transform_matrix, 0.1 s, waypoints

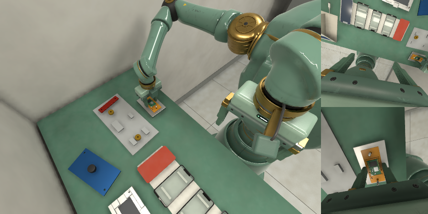R 362 -449 36, 0 0 -100, -100 7 0, 43. L 409 -52 326, 0 0 -100, 0 -100 0, 110. Base. Camera 629 -62 657, -37 -44 -82, -72 69 -5
right matrix: -0.073 -0.997 0.001 0.362 -0.997 0.073 0.000 -0.449 0.000 -0.001 -1.000 0.036; gripper: 0.043
left matrix: 1.000 0.001 -0.001 0.409 0.001 -1.000 0.001 -0.052 -0.001 -0.001 -1.000 0.326; gripper: 0.110
base: 0.000 0.000 0.000

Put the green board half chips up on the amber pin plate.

right matrix: -0.073 -0.997 0.016 0.362 -0.997 0.073 0.011 -0.449 -0.012 -0.016 -1.000 0.040; gripper: 0.041
left matrix: 1.000 0.001 0.000 0.409 0.001 -1.000 0.000 -0.051 0.000 0.000 -1.000 0.326
base: 0.000 0.000 -0.001
